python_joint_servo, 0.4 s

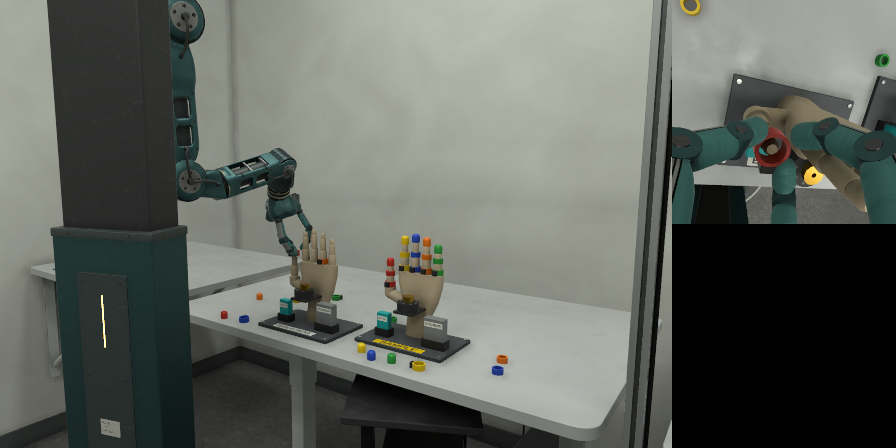R joints 31 -5 110 30 -88 88, 382 -147 194, 16 -29 -94, -54 -82 16, 23, tips 0 -22 152, 13 7 150, -19 11 152. Torso joints 840. Base. Camera -947 -744 459, 93 34 -14, 34 -94 0
arm.servo_j([0.548, -0.094, 1.917, 0.531, -1.540, 1.538])
arm.gripper.move(0.023)
arm.move_thumb(0.000, -0.022, 0.152)
arm.move_index(0.013, 0.007, 0.150)
arm.move_middle(-0.019, 0.011, 0.152)
torso.move(0.840)
base.move(0.000, 0.000, 0.000)

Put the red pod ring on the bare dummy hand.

arm.servo_j([0.548, -0.100, 1.829, 0.535, -1.458, 1.489])
arm.gripper.move(0.008)
arm.move_thumb(0.000, -0.018, 0.151)
arm.move_index(0.014, 0.007, 0.150)
arm.move_middle(-0.014, 0.006, 0.149)
base.move(0.000, 0.000, 0.001)
